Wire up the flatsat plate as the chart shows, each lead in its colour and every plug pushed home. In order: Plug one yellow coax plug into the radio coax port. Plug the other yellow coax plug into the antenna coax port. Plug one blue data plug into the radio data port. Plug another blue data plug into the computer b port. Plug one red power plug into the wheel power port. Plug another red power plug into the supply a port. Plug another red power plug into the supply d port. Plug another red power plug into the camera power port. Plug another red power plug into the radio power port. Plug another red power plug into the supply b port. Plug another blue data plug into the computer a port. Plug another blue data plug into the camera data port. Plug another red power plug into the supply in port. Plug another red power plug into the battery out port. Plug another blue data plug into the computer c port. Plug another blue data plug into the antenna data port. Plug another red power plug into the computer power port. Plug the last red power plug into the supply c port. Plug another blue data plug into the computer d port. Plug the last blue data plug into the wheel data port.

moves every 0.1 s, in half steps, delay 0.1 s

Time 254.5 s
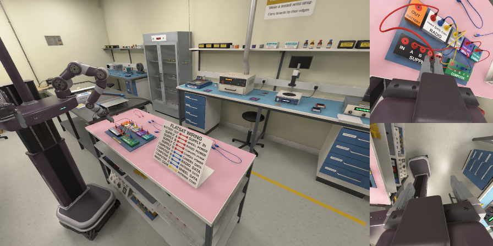C528 R290591406500600499466499406094e247490441 L330659566546582535583475450011e338552555

L503544531550526511500
L501552516530516507500
L500548507514508503500
L497538502506502501500
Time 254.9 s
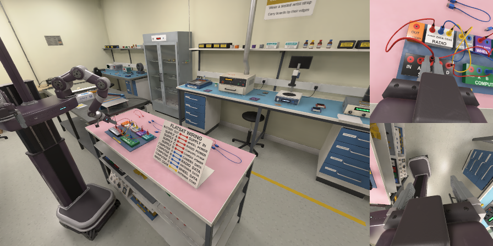C528 R290591406500600499466499406094e247490441 L331669571548571551574499433011e340568546

L496522500
L497510499
hold
hold
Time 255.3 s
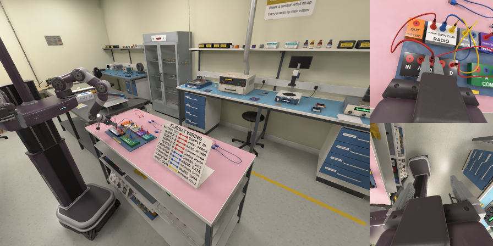C528 R290591406500600499466499406094e247490441 L331673572548571552574500433011e339574545

hold
hold
L505514497
L508528495
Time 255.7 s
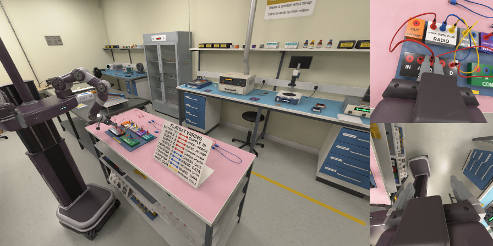C528 R290591406500600499466499406094e247491441 L331673572548571552574500433011e339574545

L507532496
L501526497
L497518499
L497512499
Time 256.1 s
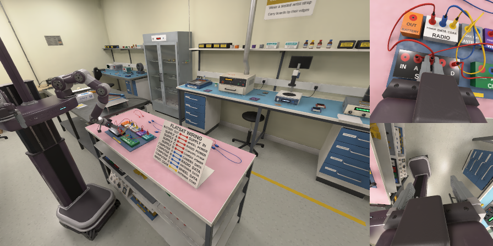C528 R290591406500600499466500406094e247490441 L333680571548571552574500433011e339579543

L497510499
L497512499
hold
hold
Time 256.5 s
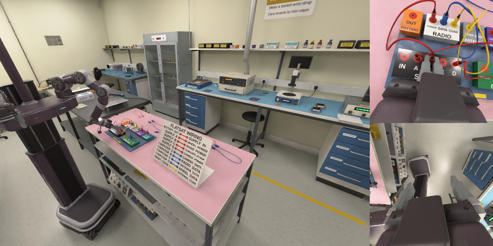C528 R290591406500600499466500406094e247490441 L332681571548570553574500433011e338582543

hold
L499510498
L499516498
L499518498
L499518498
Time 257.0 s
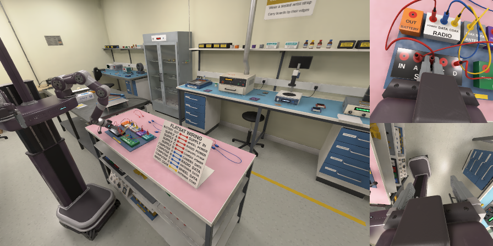C528 R290591406500600499466500406094e247490441 L332682571548570553574500433011e338583542

hold
hold
hold
L499512498
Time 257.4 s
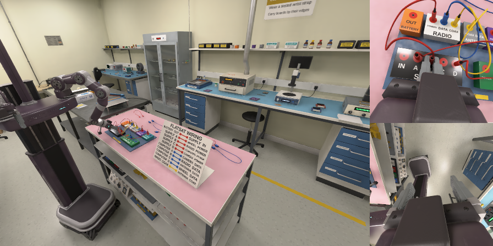C528 R289591406500600500466500406094e247490441 L332682571549568554574500433011e338584541

L499506498494502506514
L499504498494502506513
hold
L498502501
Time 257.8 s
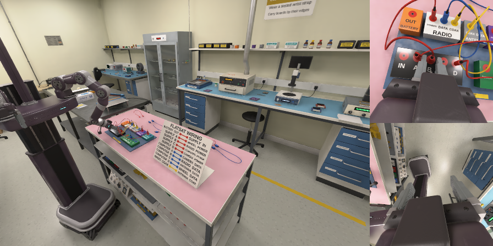C528 R290591406500600499466500406094e247491441 L332683571548570553574500432024e338583542

L497500499
L492492495
L486482490
L479468478
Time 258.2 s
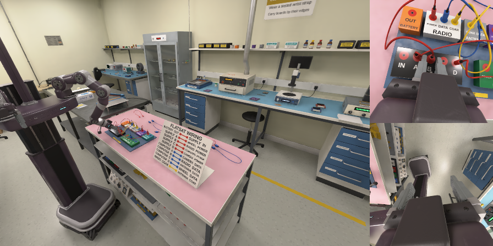C528 R290591406500600499466499406094e247491441 L332682570548571552574500432024e338582542

L470456467
L465450463
L464448461e492480391
Re500502500 L466446465500500504500e488464396
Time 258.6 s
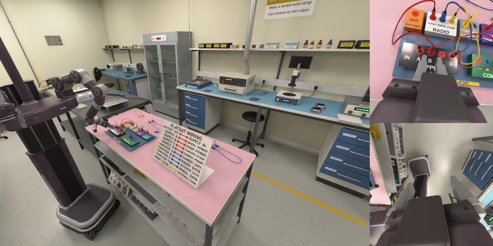C528 R290591406500600499466499406094e247490441 L326674564547572551574500432024e338577529

L470452472499498510500
L480470484498498508500
hold
hold
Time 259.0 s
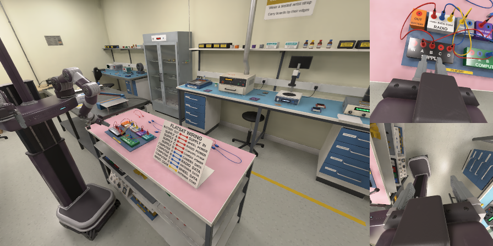C528 R290591406500600500466500406094e247491441 L320665557544574551574503433024e335569512

hold
hold
hold
L508498490500504500500
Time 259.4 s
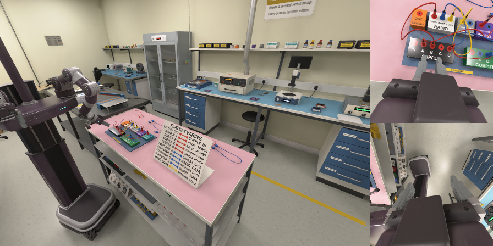C528 R290591406500600499466499406094e246491441 L320665558543574551574503433024e335569512

L521500477500510500500
L541500460500518500500
L559498444500524500500
L569496433500528500500
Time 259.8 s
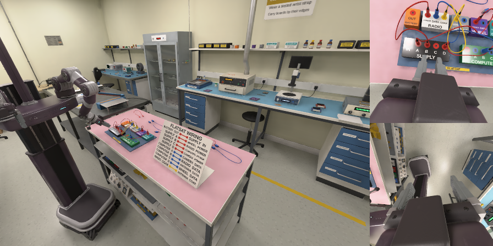C528 R290591406500600499466499406094e246491441 L325665553547574548569503428024e334567508

L569492430500528500500
L568484428499528498500
L566476429497530499500
L565470430498530501500
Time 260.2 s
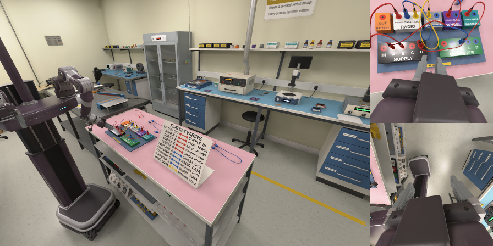C528 R290591406500600499466499406094e246491441 L340663538556574538553503415024e332559501

L561464433500530500500
L554456440499528498500
L545450448497526499500
L533458462498520501500
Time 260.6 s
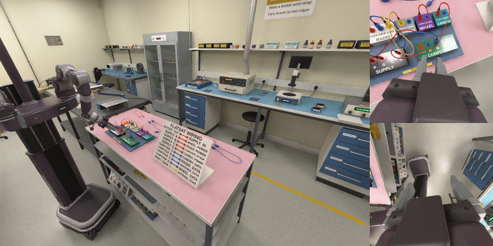C528 R290591406500600499466500406094e247491441 L353655523562574525533503406024e331546499

L521470477500514500500
L510484489
hold
hold
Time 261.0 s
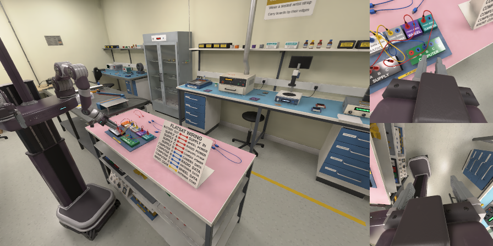C528 R290591406500600500466500406094e247491441 L358649517564574517523503403024e330538500

hold
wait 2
L498500504
hold
L498498504
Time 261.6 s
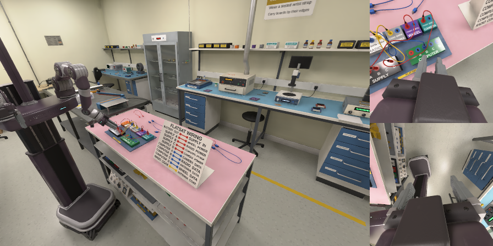C528 R290591406500600500466500406094e247491441 L358649517565574517523503403024e330538501

hold
hold
L483500504502504506500
L467500507501506513500
L442500513503512524500
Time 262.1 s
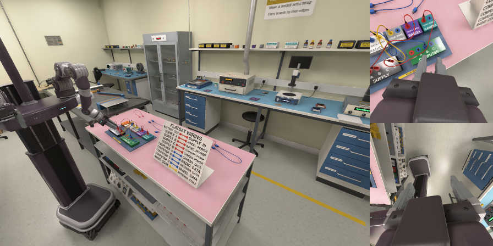C528 R290591406500600500466500406094e247491441 L357649518563575517522504402024e330538501

L420502520504516533500
L410502522505518537500
L411502521505518537500
L430502516503516531500
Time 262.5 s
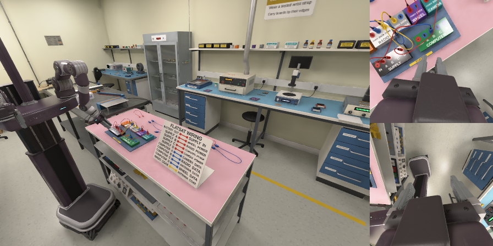C528 R290591406500600500466500406094e246491441 L342649521548587514510510401024e330533504

L453502511502510522500
L475502506
L491500501500502504500
hold
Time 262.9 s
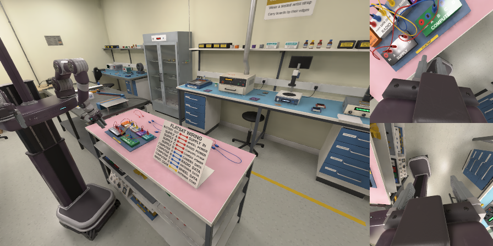C528 R290591406500600500466500406094e247491441 L332650523534593512500513401024e330531507

L498498501
hold
B503499499
B509498498
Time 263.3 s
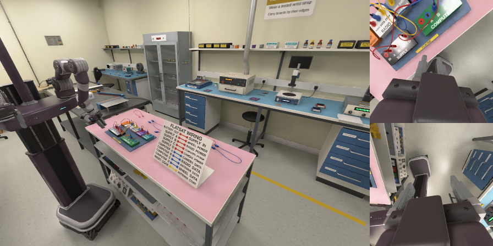C528 R290591406500600499466500406094e247491441 L332650523534593512499513401024e330530507

B516496498
B522494497
B529492495
B535490493
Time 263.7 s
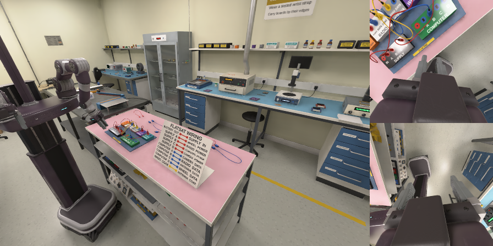C528 R295591402500600499465499406094e251491438 L338650518534593512499513401024e335530503

B540488493
B545487492
B551486491
B555485490
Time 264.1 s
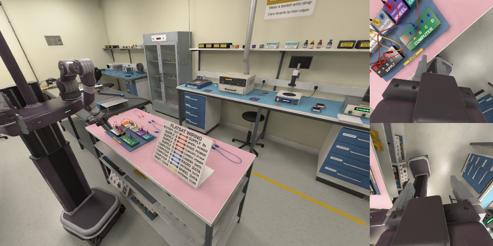C528 R308591389500600499463500407094e264491427 L353650505534593511496513401024e349530490

B559484490
B562483490
B564482489
B566481488
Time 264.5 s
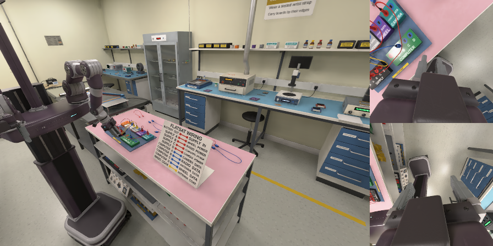C528 R326591372500600499460499408094e283491411 L375650486534593510493513401024e369530472

B568480488
B569480488
B569481488
B568481488
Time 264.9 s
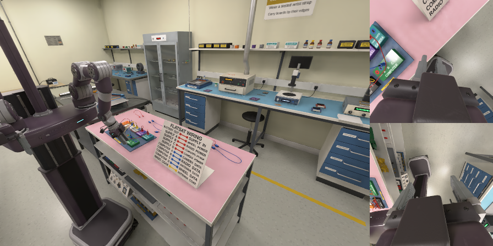C528 R346591350500600499457500410094e304491392 L399650463535593509490513401024e393530450

B567481488
B565481489
B563482489
B559483490
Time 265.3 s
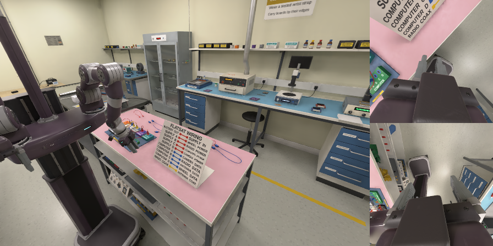C528 R365591329500600500454500411094e324491372 L422650440535593508486513402024e415530427

B556485490
B552486491
B547487492
B541488493
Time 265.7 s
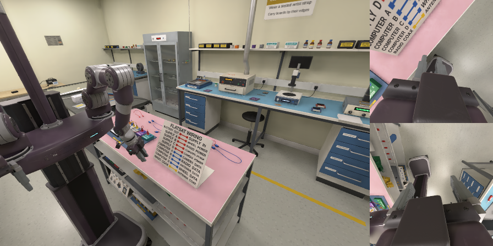C528 R380591311500600500452500413094e340491355 L439650420535593507484513402024e433530407

B536490493
B530492494
B524493496
B518495497
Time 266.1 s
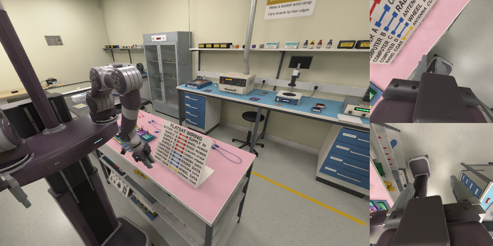C528 R388591300500600500450500413094e351491344 L450650408535593506482513403024e444530393

B511497498
B505499499
B504499500
B508499499
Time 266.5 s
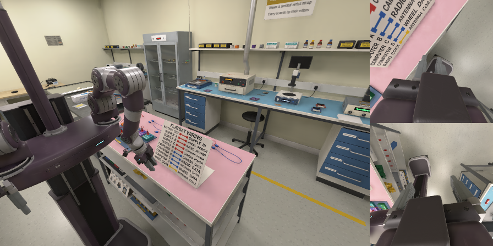C528 R391591297500600500450500414094e354491340 L453650404535593506481513403024e448530389

B515499498
B522498496
B528497495
B534497494
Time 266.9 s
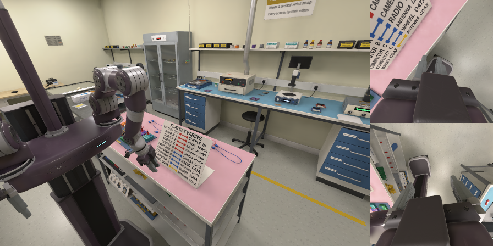C528 R395590293500600499449499414094e359491336 L458650400536593505480513403024e453530385

B540496494
B545496493
B550495492
B554495491
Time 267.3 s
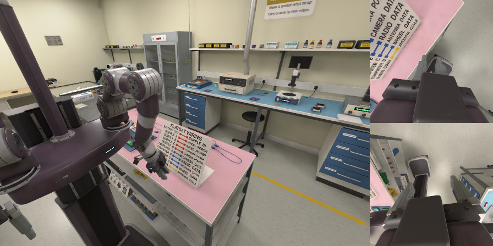C528 R408591282500600499447500415094e371491326 L473650387536593505479513403024e466530373

B558494490
B561494489
B564493489
B566493489
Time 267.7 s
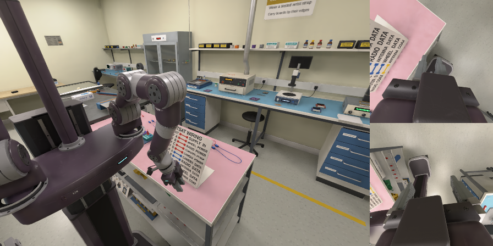C528 R425591265500600499445500417094e389491311 L493650369536593504476513404024e485530356

B568493489
B568493489
B568493489
B568493488
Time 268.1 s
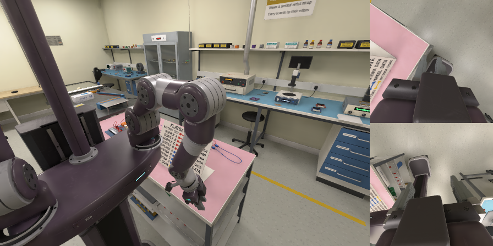C528 R444591245500600500442500419094e409491293 L516650347536593503472513405024e507530334

B568493488
B566494489
B563494490
B560494490
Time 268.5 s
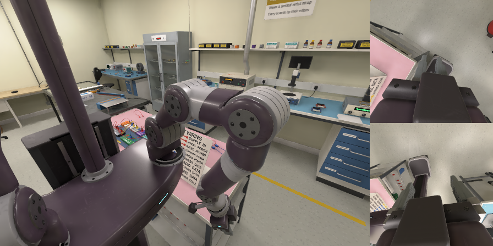C528 R462591225500600500439500421094e429491274 L537650324536593502469513406024e528530312

B557494491
B554495491
B549495492
B544496493
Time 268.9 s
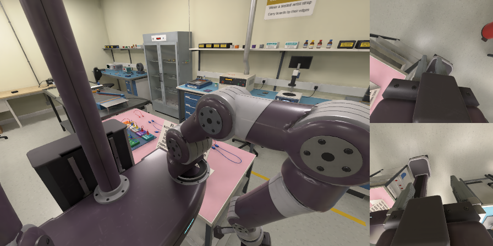C528 R476591208500600500437500422094e445491258 L554650305536593500467513407024e545530292

B538496494
B532497494
B527497495
B521498496
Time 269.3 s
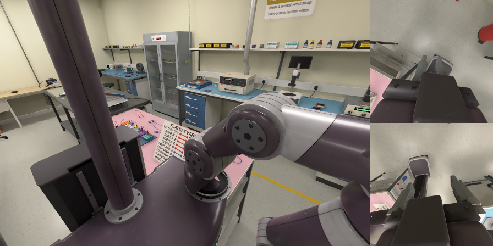C528 R485591197500600500436500423094e456491246 L565650292536593500465513407024e557530279

B514499498
B507500499
B503500501
B503500506
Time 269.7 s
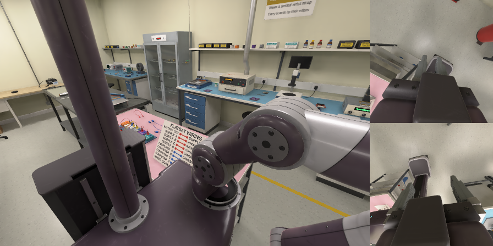C528 R489591193500600500435500424094e460491242 L569650288536593500464513407024e561530273

B506500513
B510500520
B515500527
B518500534
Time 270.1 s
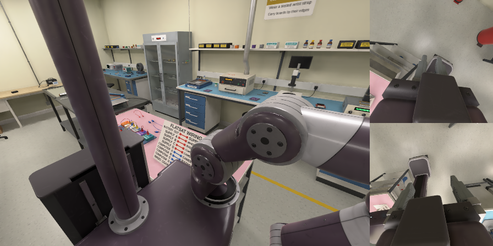C528 R495591192500600499439500421094e464491239 L571650291536593501469513406024e564530275

B521501540
B524501546
B528501552
B531502557
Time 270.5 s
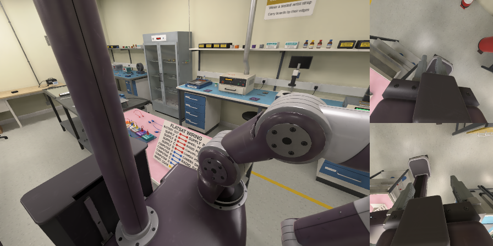C528 R516591190500600500449500414094e478491233 L579650297536593506481513403024e573530280

B533502562
B535502567
B538502572
B540503575
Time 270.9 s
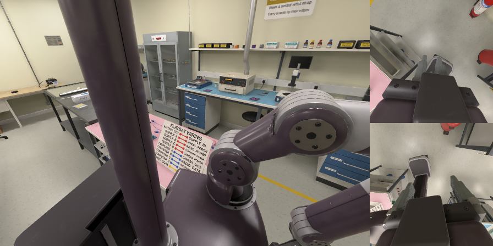C528 R547591191500600500466500406094e501491227 L589650308534593512499513401024e585530290

B542503578
B543503581
B544503583
B545504585
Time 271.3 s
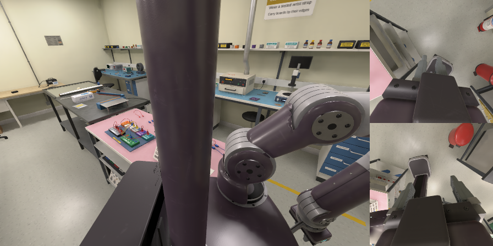C528 R585591201500600500489500401094e531491225 L598650325530593520522513403024e599530306

B545504586
B545504586
B546503586
B546503586
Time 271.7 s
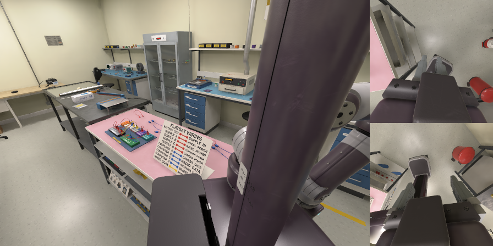C528 R622591221500600500515500401094e563491231 L603650345524593527546513412024e608530327

B545503585
B543504582
B542503580
B541503577
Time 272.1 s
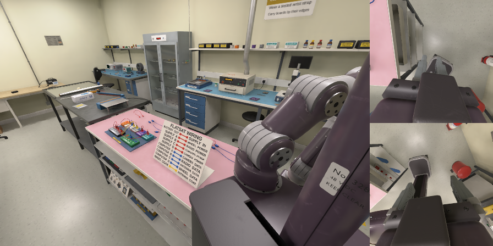C528 R652591250500600500539500408094e593491245 L603650364517593532566513426024e613530349

B539503574
B537503569
B534502565
B532501560
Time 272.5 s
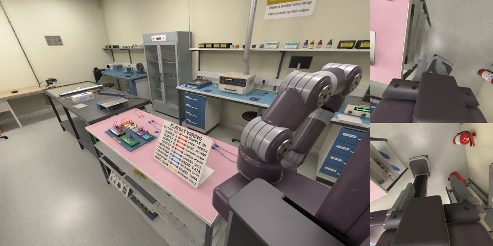C528 R671591280500600500557500418094e615491263 L599650382509593535581513442024e612530369

B529501555
B526501550
B523501544
B520501537
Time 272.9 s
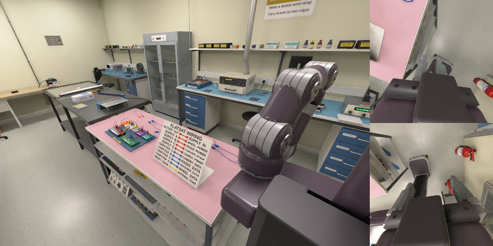C528 R681591304500600500570500428094e629491279 L594650393504593536589513456024e608530383

B517501530
B513500524
B509500517
B505500510
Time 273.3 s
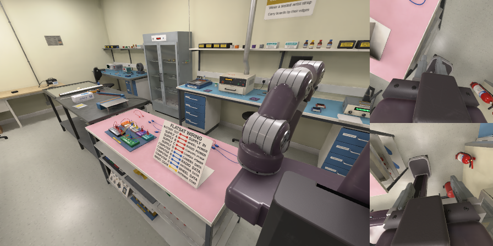C528 R684591318500600500576499435094e635491289 L590650399501593536592513464024e605530391

hold
hold
hold
hold
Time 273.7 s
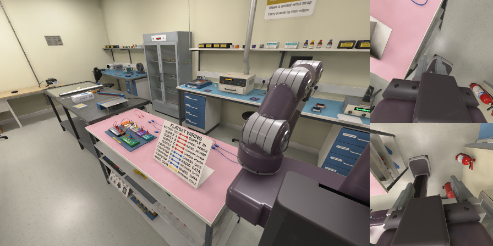C528 R685591320501600500576500435094e637491291 L590650400500593536593513465024e604530392

hold
B501500500
B504500500
B510500500
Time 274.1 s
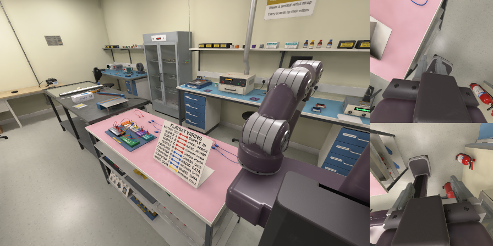C528 R685591320500600500576500435094e637491292 L590650400500593536593513465024e604530392

B518501500
B525501501
B531501501
B537501500
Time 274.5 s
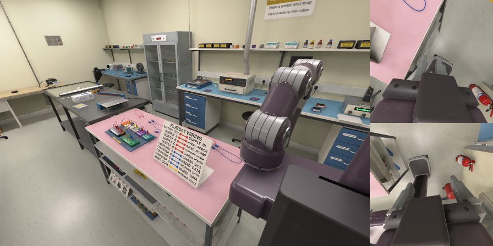C528 R689591326501600500576500435094e641491297 L594650406501593536593513465024e609530398

B542501500
B547501501
B552501501
B557502501
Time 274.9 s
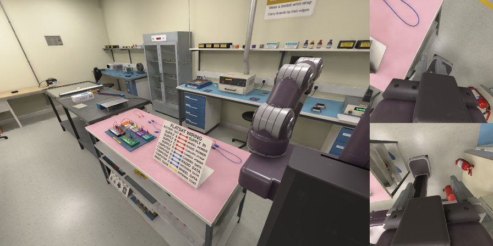C528 R702591341501600500576500436094e652491311 L606650421500593536593513465024e620530411

B561502501
B564502501
B566502501
B567502501
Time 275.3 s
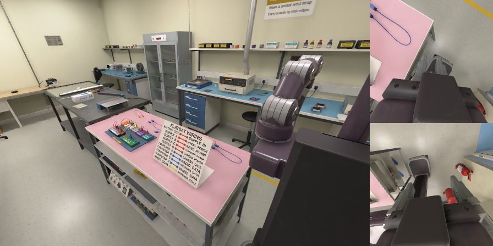C528 R718591362501600500577500436094e668491331 L623650442500593536593513465024e635530431

B568502501
B569502501
B569502501
B567501501
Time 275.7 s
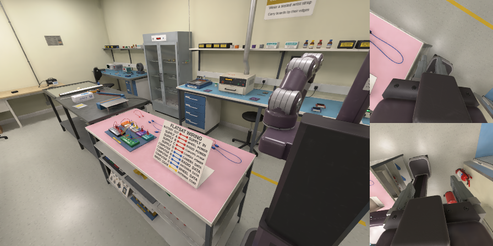C528 R736591385501600500577500436094e686491354 L641650464500593536593513465024e653530454

B565501501
B563502501
B560502500
B556502500
